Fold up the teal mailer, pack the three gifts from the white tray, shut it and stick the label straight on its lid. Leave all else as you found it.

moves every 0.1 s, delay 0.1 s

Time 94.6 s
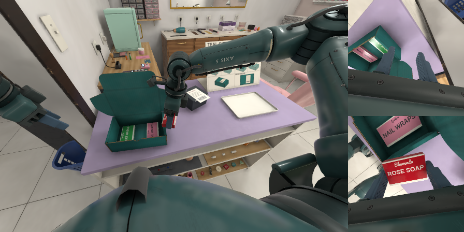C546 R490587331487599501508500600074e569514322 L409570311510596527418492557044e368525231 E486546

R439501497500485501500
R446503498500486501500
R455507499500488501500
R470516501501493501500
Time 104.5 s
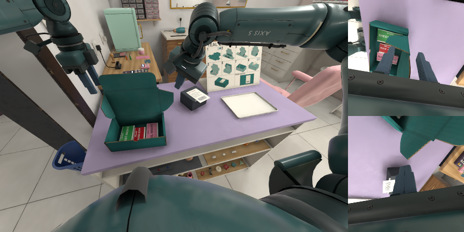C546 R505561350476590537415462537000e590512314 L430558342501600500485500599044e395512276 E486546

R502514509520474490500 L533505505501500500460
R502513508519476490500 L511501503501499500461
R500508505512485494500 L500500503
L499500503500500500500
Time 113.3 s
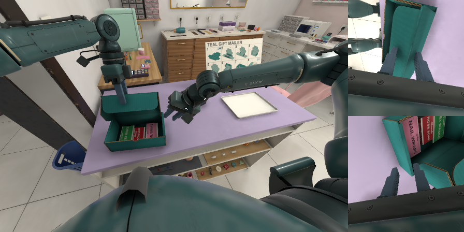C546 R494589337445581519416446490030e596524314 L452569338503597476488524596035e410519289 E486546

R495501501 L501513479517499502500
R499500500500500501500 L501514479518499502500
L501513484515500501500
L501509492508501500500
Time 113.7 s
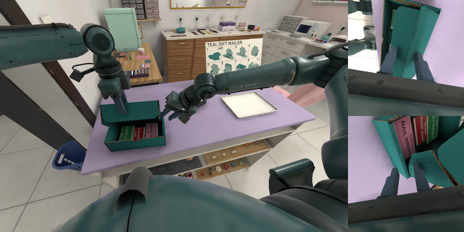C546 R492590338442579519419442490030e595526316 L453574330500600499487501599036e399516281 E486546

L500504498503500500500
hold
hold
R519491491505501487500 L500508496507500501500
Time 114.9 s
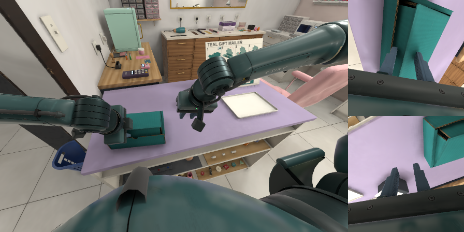C546 R512580328482592535402486488030e594510311 L454591321494587549489450586036e389519273 E486546

hold
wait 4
R499501499
hold
hold
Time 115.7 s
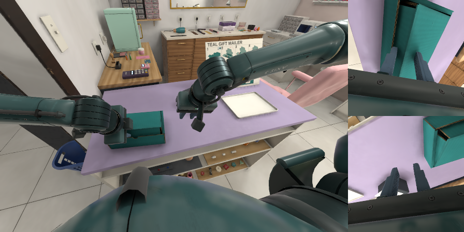C546 R512580328482592535402486488030e594510311 L454591321494587549489450586035e389519273 E486546

hold
R518501518500512512514 L500501498491500499521
R537502537499524524500 L500501496481501498500
R547502544499529529500 L502502497475501498500
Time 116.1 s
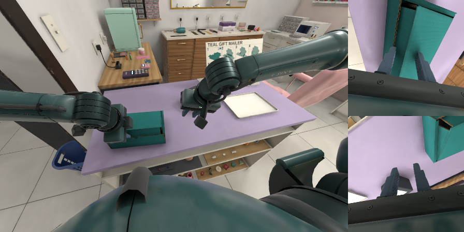C546 R520580336473588539405469505039e607518303 L454591320495593537489463592049e390519273 E486546

R546501543499529529500 L502504497474500497500
R545501543499529529500 L500508497476500497500
R545501543499529529500 L500510497480500498500
R538503539500526526500 L500512498489500499500
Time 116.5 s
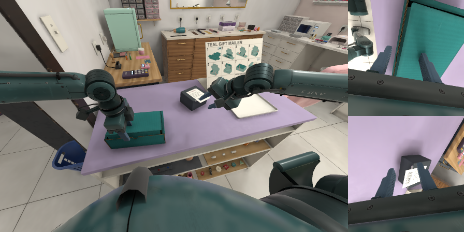C546 R537581352458575551432437538044e622531288 L454593319499600506488494599056e392520277 E486546

R527506535500522521500 L500512499
R510513531500513513500 L500509500e501500501
R497518527e490492522 L500504500e502498501
R494514517
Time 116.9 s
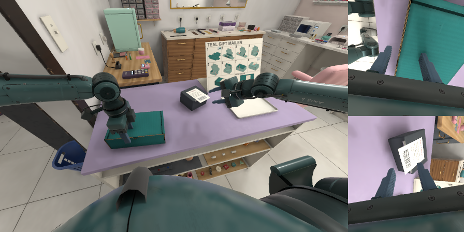C546 R546585366455564562463423552044e625536281 L454597319500600500488500599056e394523279 E486546

hold
hold
hold
hold
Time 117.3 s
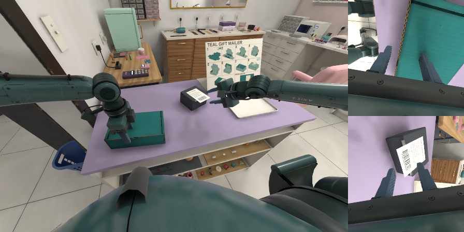C546 R545587369455564562463423552044e623534286 L454597319500600500488499599056e394523279 E486546

hold
hold
R500500501
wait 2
R500500500
hold
R497505504 L499491500499500500472
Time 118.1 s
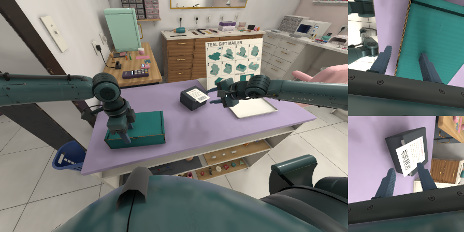C546 R545587369455564562462423552044e623534286 L454597319500600501488499599056e394523279 E486546

R492513512 L497474501
R489518516 L493466504500500498500
R490516514 L487471506501500496500
R492508511 L478480509501500492500
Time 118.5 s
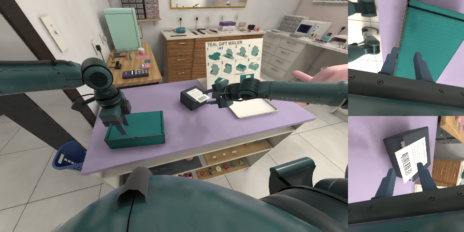C546 R541594375455564562462423552044e618534294 L451585320503600500488500599028e391519275 E486546

R494496509 L469486514501500489500
R496492505500500500460 L462490517501500487500e476509474
R498494502500500500460 L457491518502500486500
R498497502501500501461 L455492519502500485500
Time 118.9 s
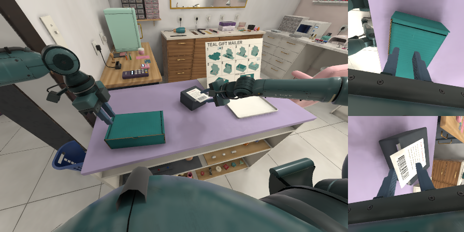C546 R540592377455565562462424553030e617533296 L435579327521598503488500599028e380523264 E486546

L454493520501500485500
R499502503500500500500 L465495516501500488500
R501499500 L484497507
hold
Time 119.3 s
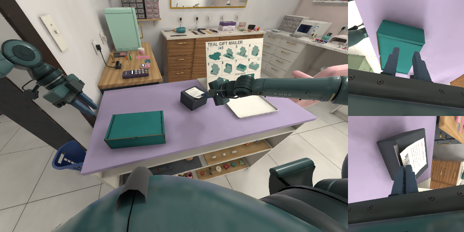C546 R540592378455564562462423552000e617533296 L421577332538593504488500599028e377528259 E486546

hold
R500498500
R498491502
R495481508
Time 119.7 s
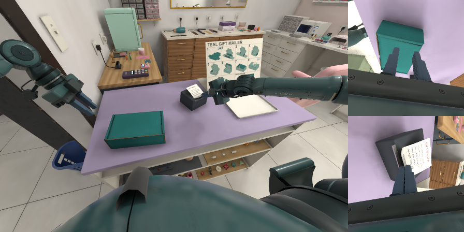C546 R539590378455564562463423552000e617533296 L421577332537593504488500599028e376528259 E486546

R491475513
R487473518e486483514
R485476520e484484516
R486476519e485487514
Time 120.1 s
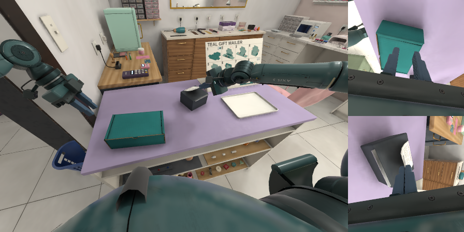C546 R534579385455564562463423552000e612526301 L421577332537593504488500599028e377528259 E486546

R488478515 L500500500
R493478510
R498478504
R500482500
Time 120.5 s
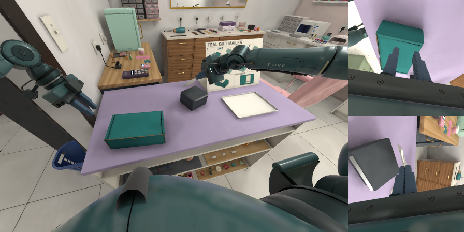C546 R531569390455564562462423552000e608523304 L421578332537593504488500599028e377528259 E486546

R501491499
hold
hold
hold
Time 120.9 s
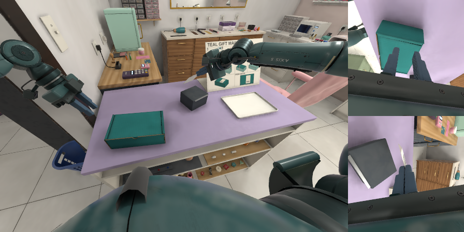C546 R531567390455564562463423552000e608522304 L421578332537593504488500599028e376528259 E486546

R481501483500504500500 L500500500500500500472
R462502467501508500500
R456500461502510501500
R458501463502510501500
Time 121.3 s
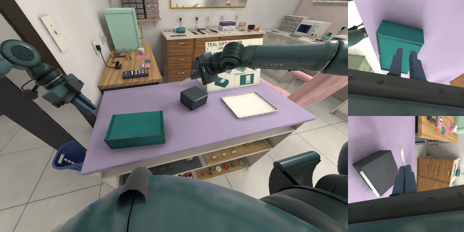C546 R518567378461563567468423554000e604520307 L421578332537593504488500599006e377528259 E486546

R458502462501510501500e469490521
R456501461501510501500e459488524
R454501459501510501500e451487525
R454502459501510501500e442488524
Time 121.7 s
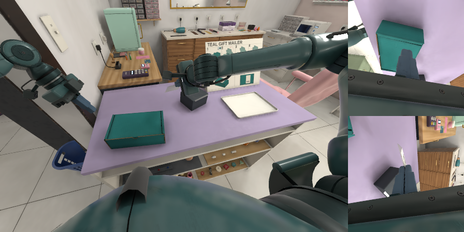C546 R499568362471562573476421557000e587516317 L421577332537593504488500599000e377528259 E486546

R455502459501510501500e434489520
R457502459501510501500
R458502460501509501500
R459502463501509501500
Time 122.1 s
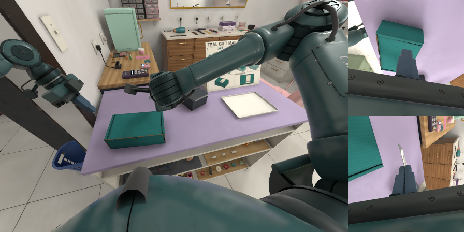C546 R480568344481560578486420558000e558512323 L421577332537593504488500599000e377528259 E486546

R460502464500509501500
R464501466500508500500
R478501478500505500500
R492501492
